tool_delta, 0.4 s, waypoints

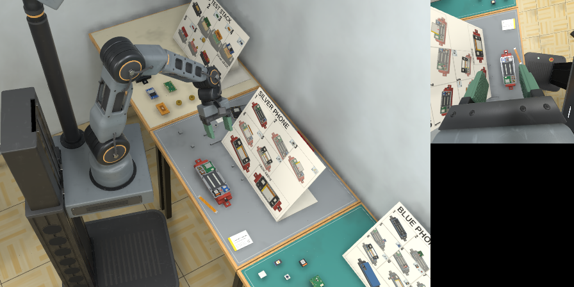R 85 1237 995, 28 82 -49, -86 -1 -51, 60. Base. Camera 1560, 5 80 60, 100 -6 0

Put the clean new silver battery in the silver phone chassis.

R503502510500499496500 B500500500
